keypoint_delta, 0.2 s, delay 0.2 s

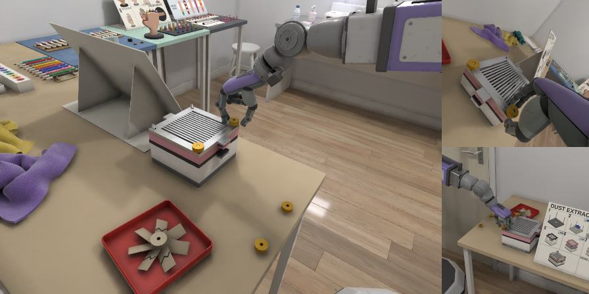R 49 337 591, 2 100 0, -93 1 37, 31, tips 15 24 122, 24 70 123, 6 70 123, -9 31 78, -18 32 68. Base. Camera 1216, 3 58 81, 100 -5 0

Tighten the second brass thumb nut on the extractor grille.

R501500502495500539498499457t500500500m499500500r500500499l500500502 B500500500
